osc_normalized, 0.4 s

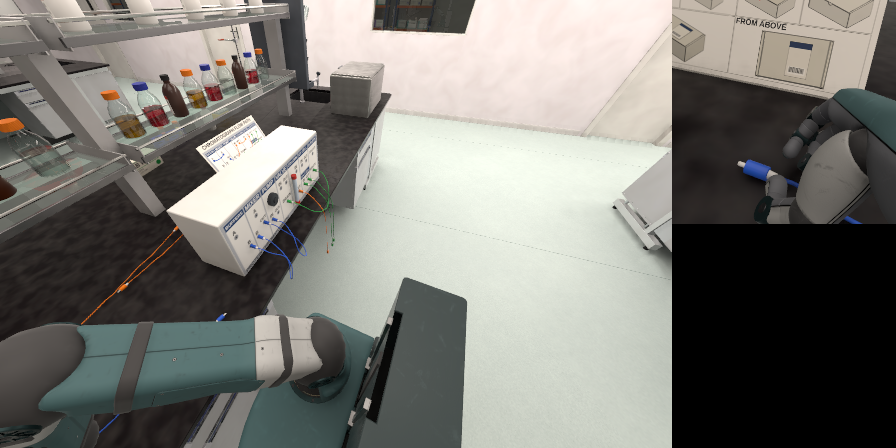R 529 442 825, -2 60 -80, 100 3 0, 11, tips 18 28 106, 18 66 107, 7 44 74. Base. Head -66 46. Camera -27 99 1559, 29 -64 -72, -91 -41 0

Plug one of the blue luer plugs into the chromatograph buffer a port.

[0.007, 0.098, -0.114, -0.006, -0.001, 0.019, 0.83, -0.001, 0.026, -0.005, 0.000, -0.024, 0.000, 0.000, 0.000, 0.000, 0.000, 0.000, 0.000, 0.000, 0.000]
